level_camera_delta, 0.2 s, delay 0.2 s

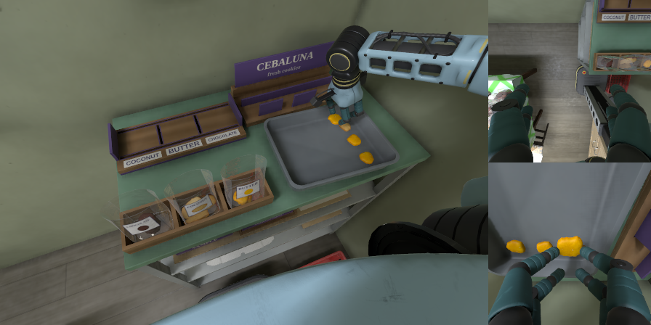R 286 475 473, 33 94 12, -35 0 94, 28, tips 18 -22 131, 19 22 131, -19 16 130, -19 -15 130. L -394 194 81, 0 100 0, 94 0 34, 112, tips 19 66 131, 19 -66 131, -19 -66 131, -19 66 131. Base. Head -20 57. Camera 1415, 0 84 54, 100 0 0

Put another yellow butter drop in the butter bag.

R452436468493471503485t500504500i500494499m500500500 L500500500500500500500
